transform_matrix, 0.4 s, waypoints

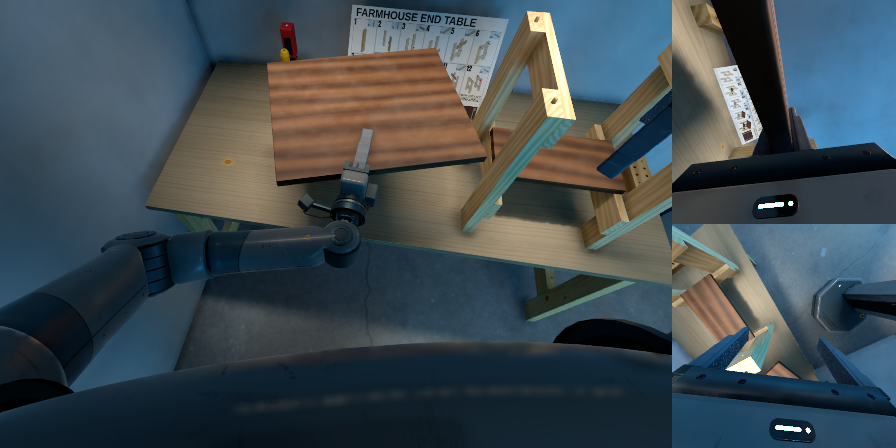R 404 -470 527, 0 0 -100, -60 80 0, 128. L 609 -125 344, 95 -32 -1, 1 -1 100, 19. Base. Head -6 62. Camera 122 -10 890, 47 -5 -88, -10 -100 0
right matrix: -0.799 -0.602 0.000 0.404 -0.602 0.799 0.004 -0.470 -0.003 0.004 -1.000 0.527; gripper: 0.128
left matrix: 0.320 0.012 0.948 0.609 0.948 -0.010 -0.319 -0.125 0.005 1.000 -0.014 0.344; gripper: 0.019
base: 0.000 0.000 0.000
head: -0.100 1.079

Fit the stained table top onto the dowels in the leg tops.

right matrix: -0.799 -0.602 0.001 0.403 -0.602 0.799 0.005 -0.470 -0.004 0.003 -1.000 0.527
left matrix: 0.352 -0.071 0.933 0.665 0.936 0.014 -0.352 -0.165 0.011 0.997 0.071 0.507; gripper: 0.000
